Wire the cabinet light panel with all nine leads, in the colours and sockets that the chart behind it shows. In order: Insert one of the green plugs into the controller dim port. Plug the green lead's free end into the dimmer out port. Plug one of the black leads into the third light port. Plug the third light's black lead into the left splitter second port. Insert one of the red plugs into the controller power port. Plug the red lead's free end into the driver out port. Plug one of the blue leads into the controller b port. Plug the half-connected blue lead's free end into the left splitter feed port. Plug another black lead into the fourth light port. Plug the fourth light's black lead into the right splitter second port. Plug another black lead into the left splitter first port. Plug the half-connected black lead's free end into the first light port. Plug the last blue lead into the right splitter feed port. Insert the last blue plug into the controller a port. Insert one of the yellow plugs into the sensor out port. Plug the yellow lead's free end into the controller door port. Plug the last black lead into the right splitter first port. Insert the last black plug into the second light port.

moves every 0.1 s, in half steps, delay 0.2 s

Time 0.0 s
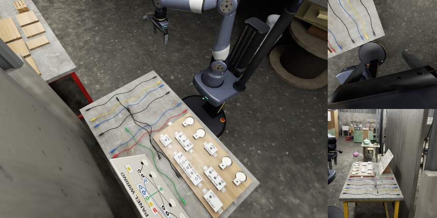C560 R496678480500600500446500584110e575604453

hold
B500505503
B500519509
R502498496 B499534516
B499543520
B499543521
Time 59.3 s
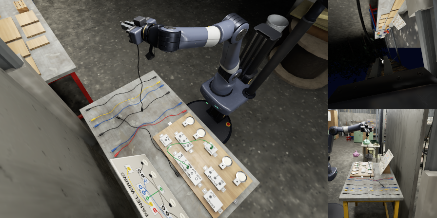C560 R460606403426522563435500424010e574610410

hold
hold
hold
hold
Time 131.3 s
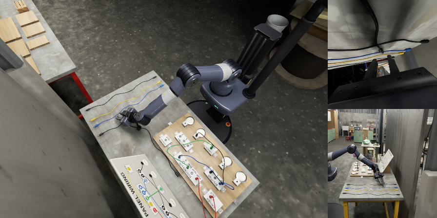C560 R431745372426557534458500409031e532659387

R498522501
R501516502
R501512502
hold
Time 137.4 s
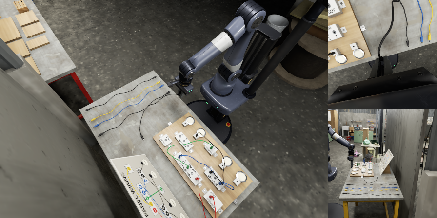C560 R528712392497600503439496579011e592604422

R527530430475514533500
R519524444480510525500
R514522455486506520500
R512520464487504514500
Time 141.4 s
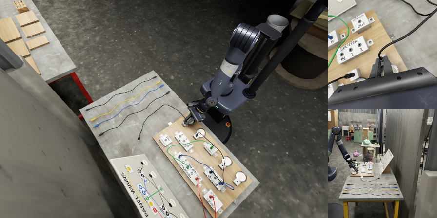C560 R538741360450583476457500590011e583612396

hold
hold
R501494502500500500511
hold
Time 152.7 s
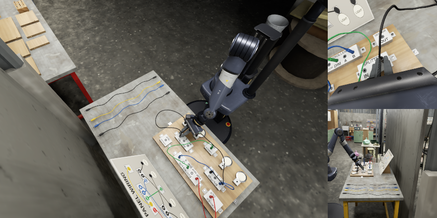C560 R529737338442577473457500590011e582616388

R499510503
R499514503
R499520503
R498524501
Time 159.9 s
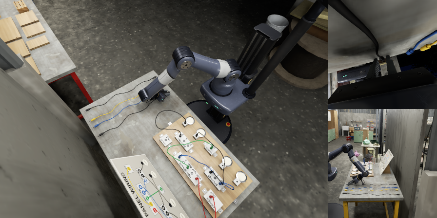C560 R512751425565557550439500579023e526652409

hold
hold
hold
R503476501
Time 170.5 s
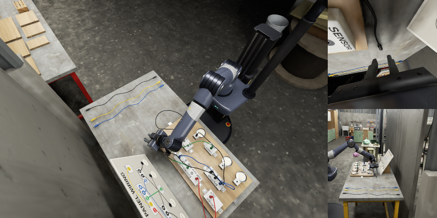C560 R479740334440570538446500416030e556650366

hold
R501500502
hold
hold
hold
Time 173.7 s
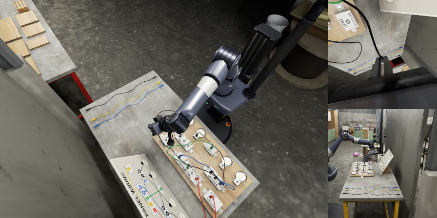C560 R487695333451583528426477437011e567625382

R593422466467528498500
R607454458467528498500
R616480453465530499500
R619502451464530497500
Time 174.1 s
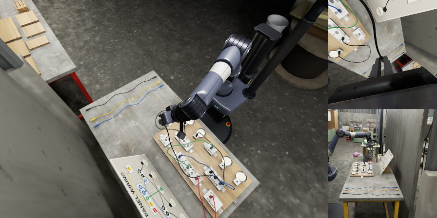C560 R502674328456588516416465459011e577617389

R617512450464528497500
R615516451464528497500
R617518450462530498500
R617518450462530498500
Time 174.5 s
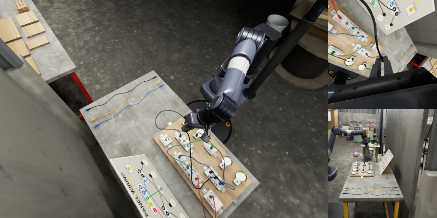C560 R528672317458591502410459489011e588612393

R617518447464530497500
R614518449466528496500
R616520448464528497500
R617520450464528497500
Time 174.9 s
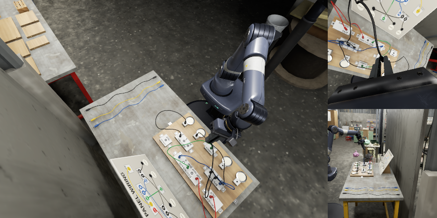C560 R554677306458590487410461521011e597609395

R615526451466528496500
R609538452467526498500
R602552454469524499500
R592568459471522498500
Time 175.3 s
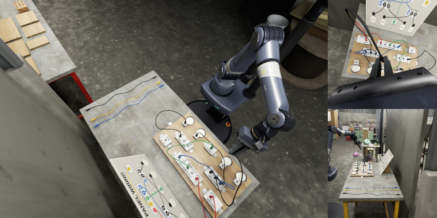C560 R576681296455586475416470545011e605610392

R582584465471522498500
R563600473473522497500
R548614480476520498500
R533616481478518498500
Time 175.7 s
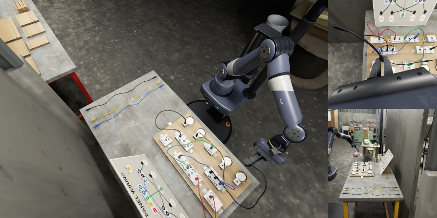C560 R600696285450578464427484567011e614616383

R521616481480516497500
R500600475484510500500
R480582472488508500500
R474556478
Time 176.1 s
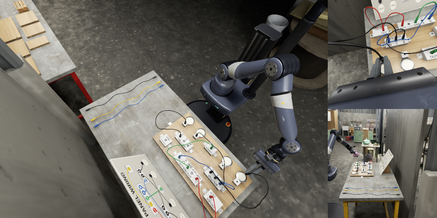C560 R608721280445573459437496578011e622627369

R479532487
R487514493
R494508497
R497502499
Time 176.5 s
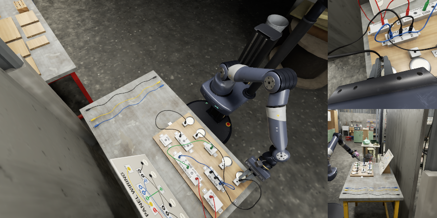C560 R604735275444571457440500580011e622635361

hold
hold
hold
hold
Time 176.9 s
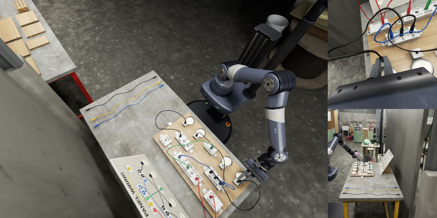C560 R603736274444571457440500580011e621636360

hold
hold
hold
R498500501
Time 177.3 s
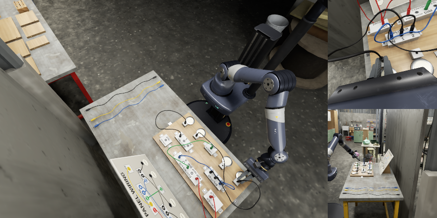C560 R603736274444571457440500580011e621636360

R498504501
R499508503
R499510503
R499510503
R498512501
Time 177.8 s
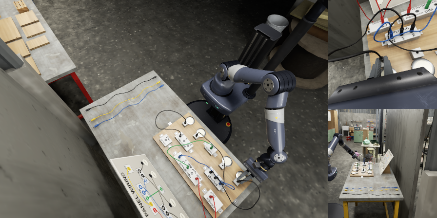C560 R603738274444571457440500580011e621637359

R498518501
R497526499
R496528498
R495530498
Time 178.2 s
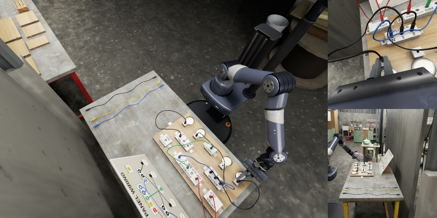C560 R603739274443570457440500580011e622638359

hold
R496522498
R497510499
R498498501
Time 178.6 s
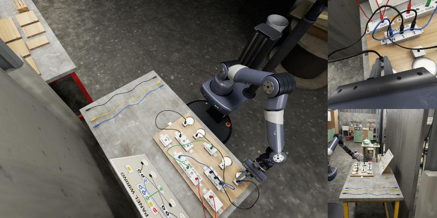C560 R603740274442569457440501580011e622639358

R498496501
hold
hold
R498500501
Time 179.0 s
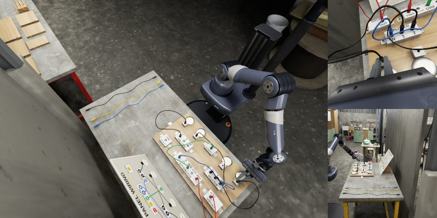C560 R603740274443571458440500580011e622639358

R498504501
R496512500
R495520498
R495526498
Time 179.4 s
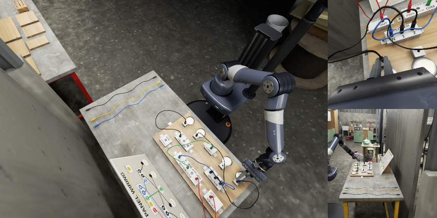C560 R603740274444571457440500580011e622638358

R495530498
hold
R495528498
R497514499
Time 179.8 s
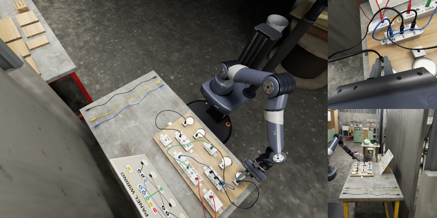C560 R603740274442569456440500580011e622639358

R501500502
R501496502
hold
hold
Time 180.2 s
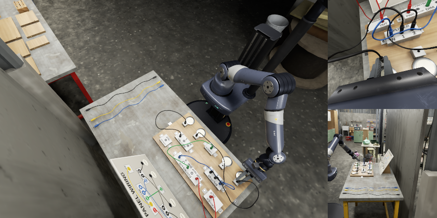C560 R603740274443570457440500580011e622639358

hold
R501496502499500498511
hold
hold
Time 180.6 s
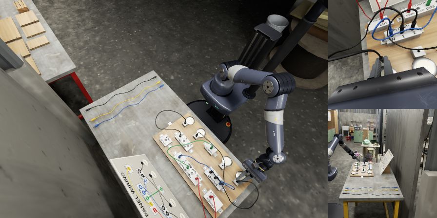C560 R603740274443571458440500580011e622639358

hold
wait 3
R509480511501500502500
R518456520
R521430529502500496500
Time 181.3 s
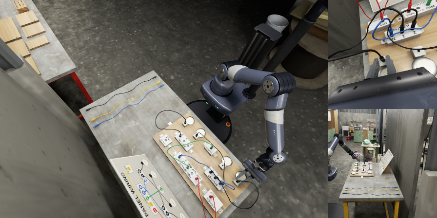C560 R603740274444571457440501580022e622638358

R510414538507500492500
R482420561511500487500
R451444583512500484509
R431466597514500480500
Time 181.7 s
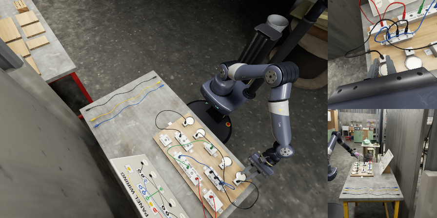C560 R607726280446573459440500580022e621628367

R424482605516500479500
R423494608518500478500
R424500610519500478500
R424500610520500475500
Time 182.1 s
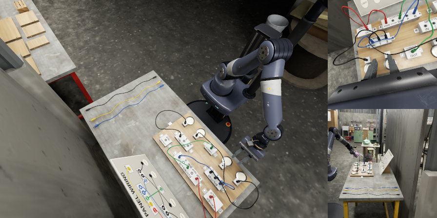C560 R594718300457584467440500580031e611614385

R423500608522500474500
R423500608522500474500
R424500610524500473500
R424500610523500471500
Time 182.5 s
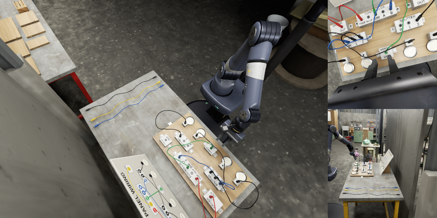C560 R577717323473594479439500579031e601607400

R425500607523500471500
R423500608525500472500
R423500608525500472500
R423500608524500470500
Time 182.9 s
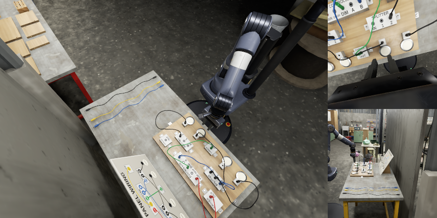C560 R563717343491599493439500579031e594606408

R421500609524498470500
R423500608525498472500
R422500611525500472500
R423500608525500472500
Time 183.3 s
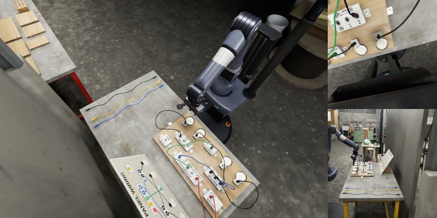C560 R545717369517598512439501579031e583608409

R420500610525498472500
R421500609525498475500
R422500611523498476500
R421502612523498476500
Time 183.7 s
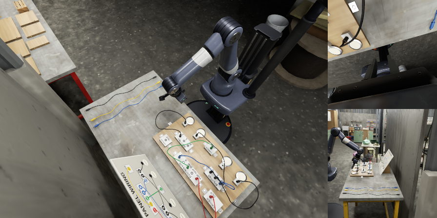C560 R530717389535590526439501579031e566614408

R421506609522498478500
R423514608520498479500
R427526603519500480500
R437556588519500480500
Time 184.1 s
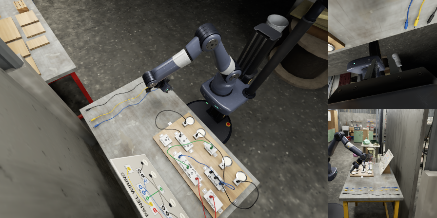C560 R512718415552576540438501579031e548625412

R454580570516498484500
R476588548514496488500
R494584531511498491500
R506568519
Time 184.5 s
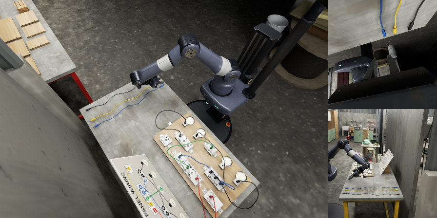C560 R499729434563562547439502579031e530643418

R511544512
R508522507
R505508504
hold
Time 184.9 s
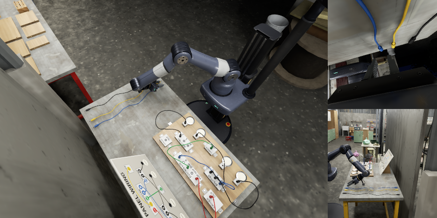C560 R499743439565557550439501579031e524653419

hold
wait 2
R502500499
R503500498
hold
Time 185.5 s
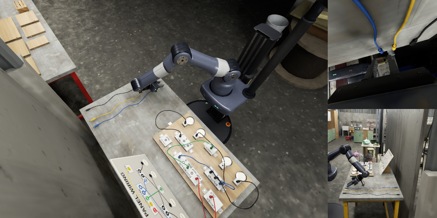C560 R500745439565557550438500579031e524654419

hold
hold
R506510506500498500492
R510522510501498502500
R509526508
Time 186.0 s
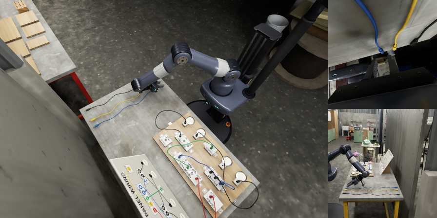C560 R500745439564557551438500579031e524653419

R504522502
R503516501
R502510499
R500506500
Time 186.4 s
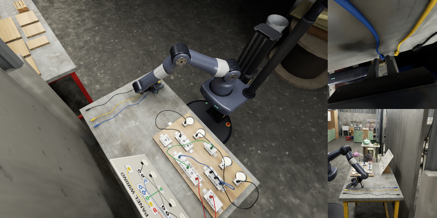C560 R501750440564557551438499578023e523656419

hold
hold
R501500502500500500477
hold
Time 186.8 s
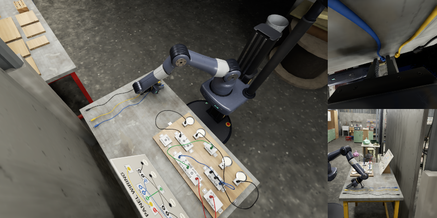C560 R501751440564557551438500578023e522657419

hold
hold
hold
hold
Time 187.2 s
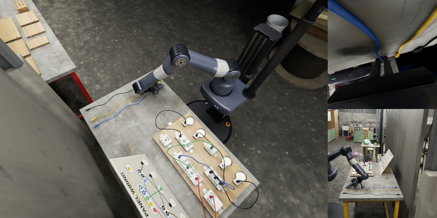C560 R501751440564557551438500578011e522657419

R502476499
R502450496501498502500
R506424490503496510500
R511410482507494517500
R514396472508492526500
R515392462509490532500
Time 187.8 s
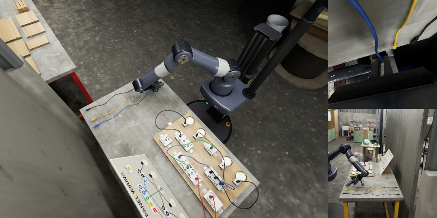C560 R501742439561559553437497577011e526649418

R524398445507488537500
R529416429506488538500
R535438411502488540500
R539456398498486545500
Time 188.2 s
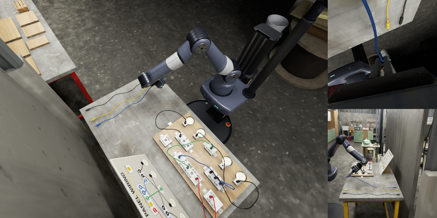C560 R504722432545566560434480572011e544628413

R541474394492486546500
R542486391487488546500
R542494387483488547500
R541500385477486545500
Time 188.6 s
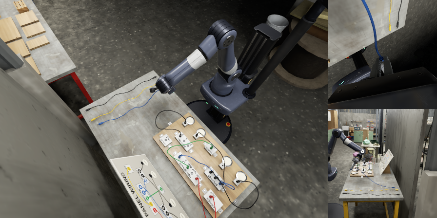C560 R512709409512577563438456565011e566615407

R541500385471486542500
R542500384464486539500
R541500385460486532500
R541500385460488527500
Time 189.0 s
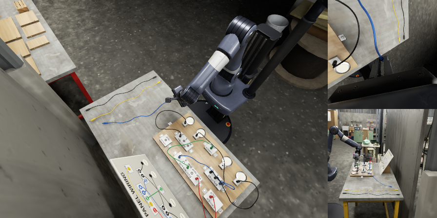C560 R522709384478584549448447567011e582609405

R541502385457488522500
R540502383456486516500
R541502382456486511500
R540504381458488508500
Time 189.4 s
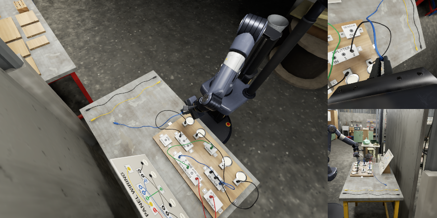C560 R531709358455587521452457577011e591607406

R540514383460488502500
R536528390462488498500
R525558415466488496500
R511588446472490495500
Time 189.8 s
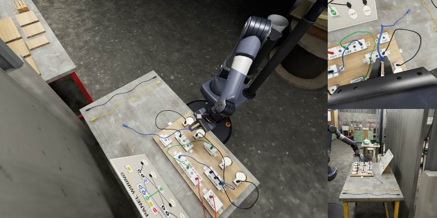C560 R540710333450586489447479582011e594607402

R499596473481492495500
R491588489489494497500
R490568499
R492544502499500498500
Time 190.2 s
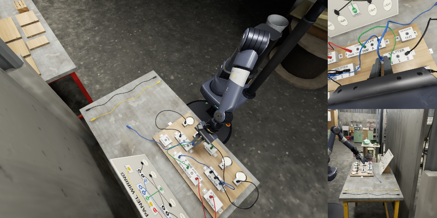C560 R544726319454583469441498581011e590613390

R493522508
R492506514
R490498519
R490496519
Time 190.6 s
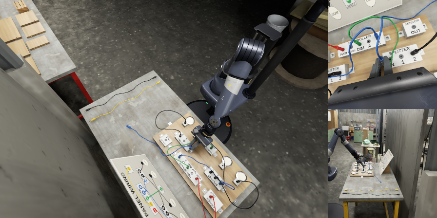C560 R543737319455583467440500580011e586617383

R494498517
R494498515
hold
R498498504
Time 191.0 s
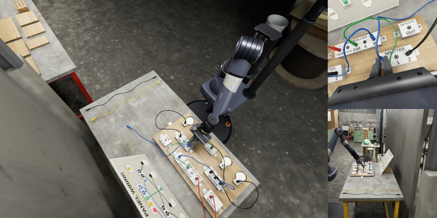C560 R541737323455583466440500580011e586616385

R499500503
hold
hold
hold
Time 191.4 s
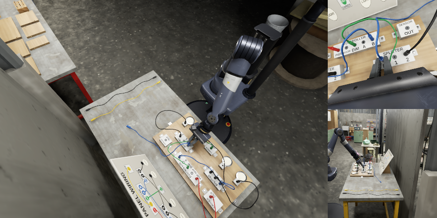C560 R541737323455583467440500580011e585616385

hold
hold
R499498503
R498498504
